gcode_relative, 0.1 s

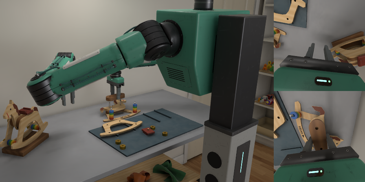R 663 -20 105, 0 0 -100, 100 0 0, 46. L 561 335 176, 0 -1 -100, 0 100 -1, 34. Base. Camera -684 950 673, 73 -61 -31, -64 -77 2

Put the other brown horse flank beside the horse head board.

T1 G91 G1 X0.0 Y0.0 Z0.0 A0.0 B0.0 C0.0 S37.3
